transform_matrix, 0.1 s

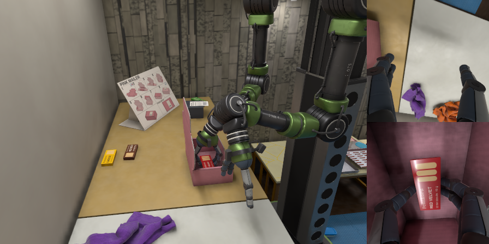R 418 -38 21, 0 0 -100, -99 17 0, 45, tips 0 -31 145, 12 32 146, -12 31 146. L 442 267 141, 0 0 -100, 0 100 0, 126, tips 0 75 146, 12 -74 146, -12 -74 147. Base. Camera 748 792 643, -24 -87 -43, -96 29 -4
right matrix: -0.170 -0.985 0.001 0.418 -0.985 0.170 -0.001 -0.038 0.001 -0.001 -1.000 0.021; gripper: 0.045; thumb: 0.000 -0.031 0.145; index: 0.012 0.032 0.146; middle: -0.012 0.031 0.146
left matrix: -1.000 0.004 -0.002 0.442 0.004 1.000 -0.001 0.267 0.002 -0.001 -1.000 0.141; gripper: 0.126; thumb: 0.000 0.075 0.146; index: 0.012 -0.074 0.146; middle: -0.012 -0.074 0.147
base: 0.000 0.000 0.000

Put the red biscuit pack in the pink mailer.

right matrix: -0.172 -0.985 0.001 0.418 -0.985 0.172 0.000 -0.038 0.000 -0.001 -1.000 0.020; gripper: 0.040; thumb: 0.000 -0.029 0.145; index: 0.012 0.030 0.146; middle: -0.012 0.029 0.146
left matrix: -1.000 0.004 0.000 0.442 0.004 1.000 -0.002 0.267 0.000 -0.002 -1.000 0.141; thumb: 0.000 0.075 0.145
